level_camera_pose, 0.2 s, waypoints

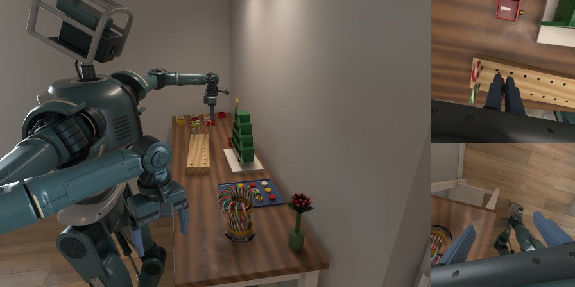R -129 438 483, 0 100 0, -80 0 -60, 96. L -34 491 1505, -4 100 0, 3 0 -100, 8. Base. Camera 679, -1 40 92, 100 3 0
R468610371500600500420500440096 L491623626496600500503500400008 B500500500

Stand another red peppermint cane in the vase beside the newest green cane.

R468610371501600500420500440096 L492609618496600500503500400005
